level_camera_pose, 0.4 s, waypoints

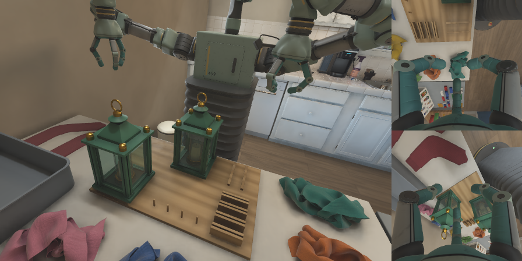R -305 170 755, 0 100 0, 100 0 8, 63, tips 0 -40 147, 34 20 147, -34 19 147. L 258 153 538, -1 100 0, -13 0 99, 44, tips 0 30 132, 26 -15 132, -26 -15 132. Base. Camera 530, 5 50 87, 100 -9 0
R424542439500600500600500508063t500500500i500500500m500500500 L565538385499600500487500599044t500500500i500500500m500500500 B500500500

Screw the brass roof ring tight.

L590539375500600500444500583044t500500501
